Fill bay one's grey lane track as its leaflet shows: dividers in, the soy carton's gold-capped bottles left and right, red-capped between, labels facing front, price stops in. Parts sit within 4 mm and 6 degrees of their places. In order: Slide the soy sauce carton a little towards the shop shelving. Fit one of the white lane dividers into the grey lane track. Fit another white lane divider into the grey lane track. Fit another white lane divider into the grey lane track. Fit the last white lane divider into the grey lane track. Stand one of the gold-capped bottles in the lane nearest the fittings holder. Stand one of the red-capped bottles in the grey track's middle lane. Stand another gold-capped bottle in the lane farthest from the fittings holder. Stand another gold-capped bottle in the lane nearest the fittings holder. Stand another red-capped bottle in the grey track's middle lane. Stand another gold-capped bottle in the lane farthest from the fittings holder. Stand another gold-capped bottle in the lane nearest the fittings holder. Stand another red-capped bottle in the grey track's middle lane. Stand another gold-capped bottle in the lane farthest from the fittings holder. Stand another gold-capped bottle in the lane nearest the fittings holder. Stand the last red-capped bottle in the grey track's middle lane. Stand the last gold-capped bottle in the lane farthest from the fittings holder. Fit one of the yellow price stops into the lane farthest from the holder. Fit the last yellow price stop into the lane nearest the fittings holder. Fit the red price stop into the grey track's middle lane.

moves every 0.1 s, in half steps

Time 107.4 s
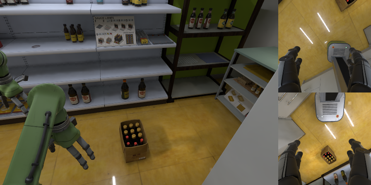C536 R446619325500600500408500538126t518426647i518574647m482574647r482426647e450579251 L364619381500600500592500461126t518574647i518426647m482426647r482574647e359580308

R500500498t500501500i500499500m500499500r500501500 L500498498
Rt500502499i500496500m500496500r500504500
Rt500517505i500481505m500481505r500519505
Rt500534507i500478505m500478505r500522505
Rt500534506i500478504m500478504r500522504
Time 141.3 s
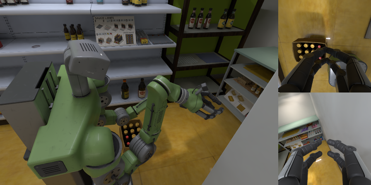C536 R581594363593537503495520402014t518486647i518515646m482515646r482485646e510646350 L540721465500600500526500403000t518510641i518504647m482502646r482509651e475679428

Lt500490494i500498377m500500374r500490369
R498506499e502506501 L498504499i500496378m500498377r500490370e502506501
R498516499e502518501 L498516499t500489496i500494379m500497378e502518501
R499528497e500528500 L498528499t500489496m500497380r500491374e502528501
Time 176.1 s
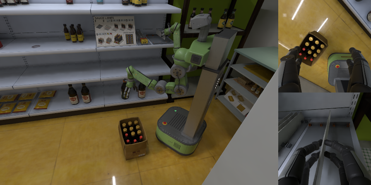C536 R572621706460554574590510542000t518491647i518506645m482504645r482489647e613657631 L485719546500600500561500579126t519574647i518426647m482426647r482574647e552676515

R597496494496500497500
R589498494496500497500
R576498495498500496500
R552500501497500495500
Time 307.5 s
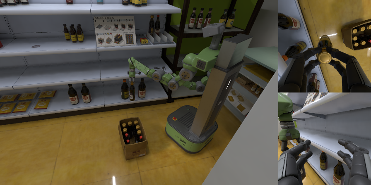C536 R540694618415500553553500585074t518455647i518545647m482545646r482456647e667718583 L485721597499600500498500400010t521511644i518485645m482484645r482517646e550670556

R457592455498490501500 L566466586502510499500
R456594456500490500500 L562468578500510500500
R454592460500490500500 L555474569500510500500
R450582474500490500500 L543478552502508499500
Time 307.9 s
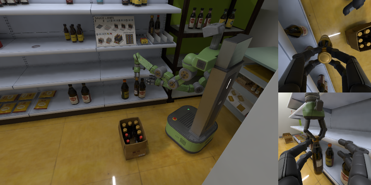C536 R529717608411500546546500589074t518455647i518545647m482545646r482456647e663720583 L499716616500600500490500400010t521511644i518485645m482484645r482517646e555666563

R444566495 L531482534502506499500
R451544510 L517486517
R466524512
R482510510 L503492500
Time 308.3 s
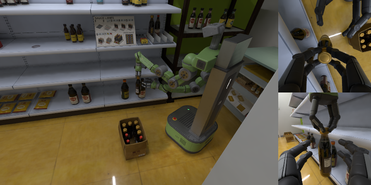C536 R519726610411500545545500589074t518455647i518545647m482545646r482456647e653720583 L501715619500600500488500401010t521511644i518485645m482484645r482517646e557665566

R494502505
hold
hold
hold
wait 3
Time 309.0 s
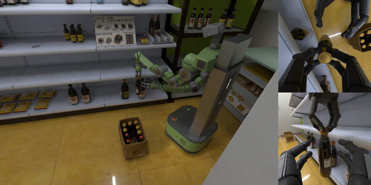C536 R519726610411500545545500589074t518455647i518545647m482545646r482456647e652719583 L501714619500600500488500401010t521511644i518485645m482484645r482517646e556665566

R500498503
hold
hold
hold
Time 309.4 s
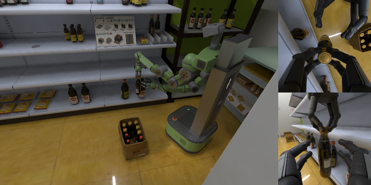C536 R518726611411500545545500589074t518455647i518545647m482545646r482456647e652719583 L501714619500600500488500401010t521511644i518485645m482484645r482517646e556665566

L504492499500508500500
L504492499500516500500
L503492497498532501500
L502490499498548501500
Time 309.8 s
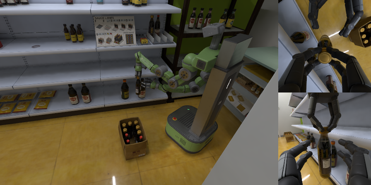C536 R518726610411500545545500589074t518455647i518545647m482545646r482456647e652719583 L502714619500600500471500404010t521511644i518485645m482484645r482517646e557665566

L503490500501566502500
L503492500501580502500
L502494499500592500500
L502492499500600500500
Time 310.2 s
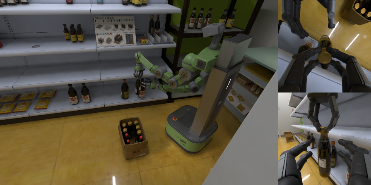C536 R518726610411500545545500589074t518455647i518545647m482545646r482456647e652719583 L501714619500600501421500439010t521511644i518485645m482484645r482517646e556668566

L503490500500604500500
L504492499501604502500
L503492497500604503500
L502492499500604503500
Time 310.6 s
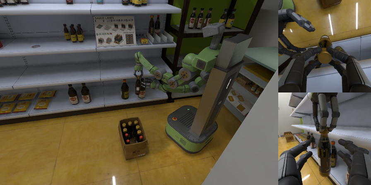C536 R518726610411500545545500589074t518455647i518545647m482545646r482456647e652719583 L502714619500600501400500502010t521511644i518485645m482484645r482517646e556672567

L503492500500604500500
L503492500500602500500e498500501
L502490499501596502500e500494500
Re498496501 L502490499500588503500e498502501
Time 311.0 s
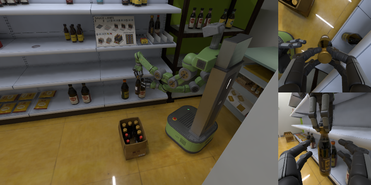C536 R518726610411500545545500589074t518455647i518545647m482545646r482456647e652719583 L502714619500600501434500575010t521511644i518485645m482484645r482517646e555673567

L503492500500574503500e497506503
L503492500500558500500
L503492500500538500500
L502492499501522502500
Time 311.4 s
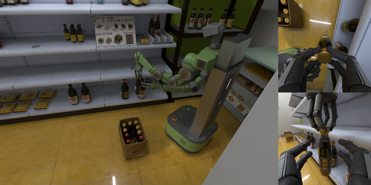C536 R518726611411500545545500589074t518455647i518545647m482545646r482456647e652719583 L502714619500600501466500594010t521511644i518485645m482484645r482517646e555674567

L503492497501510502500
L502490499500504500500
hold
L503492500
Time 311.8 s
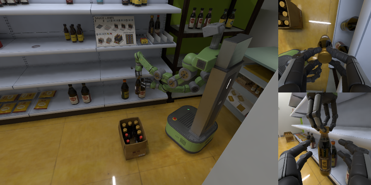C536 R518726610411500545545500589074t518455647i518545647m482545646r482456647e652719583 L501714619501600501469500595010t521511644i518485645m482484645r482517646e554675567

hold
hold
hold
hold
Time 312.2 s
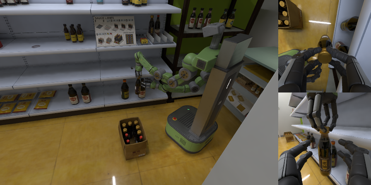C536 R518726610411500545545500589074t518455647i518545647m482545646r482456647e652719583 L502714619501600501469500595010t521511644i518485645m482484645r482517646e555675567

R493496504t500502500i500498500m500498500r500502500
R482496510t500504500i500495500m500495500r500505500
R466496518t500504500m500495500
R455496524500498500500t500505500i500495500m500495500r500505500
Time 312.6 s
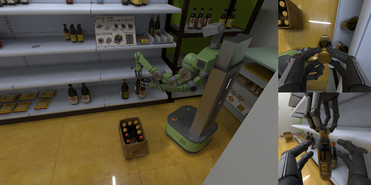C536 R514726613411500545545500589067t518458647i518541647m482541646r482459647e647717584 L502714619501600501469499595010t521511644i518485645m482484645r482517646e555675567

R451494525t500505500i500495500m500495500r500504500
R457496523t500505499i500493499m500493499r500507499
R467496517t500515497i500477496m500477496r500523495
R478498511t500501500i500499500m500500501r500501500
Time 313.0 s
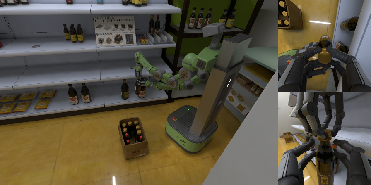C536 R504726618410500544544500590041t518470646i518527645m482532645r482469645e637713585 L501714619500600501469500595010t521511644i518485645m482484645r482517646e555675567

R489498506i500505501m500505501r500495501
Rt500493501m500506501r500493501
Li500542471m500545469r500455469
Rm500501500r500499500
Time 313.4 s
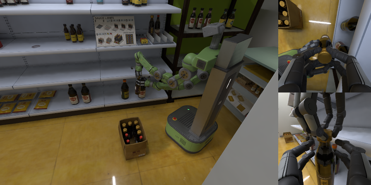C536 R503726618410500544544500590056t518464647i518536647m482537647r482463647e635712586 L502714619501600501469500595010t521511644i518485645m482484646r482517646e555675567

hold
Rt500505500i500495500m500495500r500505500
Rt500511500i500489500m500489500r500511500
Rt500512500i500488500m500488500r500512500
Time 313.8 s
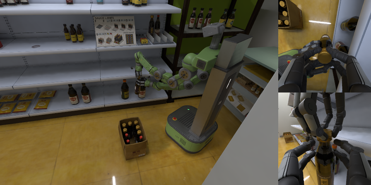C536 R503726618410500544544500590043t518471647i518530647m482534647r482467647e635712586 L502714619501600501469500595010t521511644i518485645m482484646r482517646e555675567

Rt500512500i500488500m500501500r500500499
Rt500504500i500496499m500495499r500505499
Rt500510496i500484494m500478494r500522494
Rt500520491i500469485m500461486r500538486
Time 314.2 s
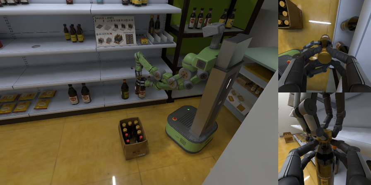C536 R503726618410500544544500590027t518479646i518522646m482533647r482468647e635712586 L502714619501600501469500595010t521511644i518485645m482484646r482517646e555675567

Rt500527486i500461478m500452478r500547478
Rm500453477r500547477
Ri500462479m500453478
Rt500528485i500458475m500449474r500550473
Ri500458474m500449473r500551473
hold
L502496499t498475486i500539475m500541473r500458473
Lt499489494i500523488m500525487r500474487
